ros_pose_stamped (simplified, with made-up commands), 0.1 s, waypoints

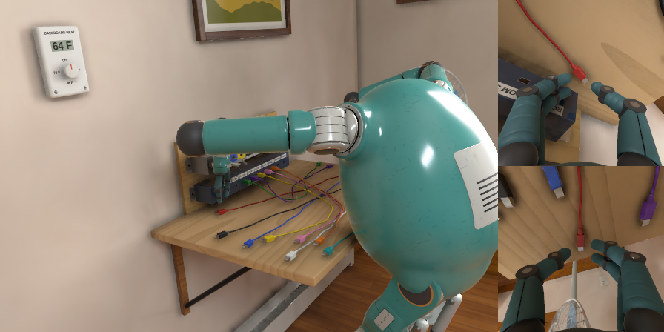R 481 -395 67, 2 -12 -99, 100 -2 3, 30, tips 0 -24 145, 12 22 147, -12 23 146. L 524 264 67, 12 6 -99, -67 74 -3, 29, tips 0 24 146, 12 -22 147, -12 -22 147. Base. Camera -639 984 553, 78 -57 -27, -61 -79 -9
right_pose: {position: {x: 0.4812, y: -0.3947, z: 0.0666}, orientation: {x: 0.713, y: 0.698, z: -0.034, w: 0.053}}
right_gripper: {position: 0.0295}
right_thumb: {thumb_x: 0.0000, thumb_y: -0.0239, thumb_z: 0.1455}
right_index: {index_x: 0.0115, index_y: 0.0224, index_z: 0.1466}
right_middle: {middle_x: -0.0115, middle_y: 0.0230, middle_z: 0.1464}
left_pose: {position: {x: 0.5238, y: 0.2635, z: 0.0671}, orientation: {x: -0.357, y: 0.932, z: 0.007, w: 0.066}}
left_gripper: {position: 0.0294}
left_thumb: {thumb_x: 0.0000, thumb_y: 0.0240, thumb_z: 0.1455}
left_index: {index_x: 0.0115, index_y: -0.0224, index_z: 0.1466}
left_middle: {middle_x: -0.0115, middle_y: -0.0224, middle_z: 0.1467}
base: {forward: 0.0000, left: 0.0000, turn_left: 0.000}

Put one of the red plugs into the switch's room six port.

right_pose: {position: {x: 0.4818, y: -0.3941, z: 0.0619}, orientation: {x: 0.712, y: 0.699, z: -0.035, w: 0.052}}
right_gripper: {position: 0.0289}
right_thumb: {thumb_x: 0.0000, thumb_y: -0.0236, thumb_z: 0.1450}
right_index: {index_x: 0.0115, index_y: 0.0225, index_z: 0.1465}
right_middle: {middle_x: -0.0115, middle_y: 0.0225, middle_z: 0.1465}
left_pose: {position: {x: 0.5269, y: 0.2641, z: 0.0670}, orientation: {x: -0.360, y: 0.931, z: 0.008, w: 0.061}}
left_gripper: {position: 0.0300}
left_thumb: {thumb_x: 0.0000, thumb_y: 0.0247, thumb_z: 0.1458}
left_index: {index_x: 0.0115, index_y: -0.0231, index_z: 0.1469}
left_middle: {middle_x: -0.0115, middle_y: -0.0255, middle_z: 0.1473}
base: {forward: 0.0000, left: -0.0003, turn_left: 0.000}
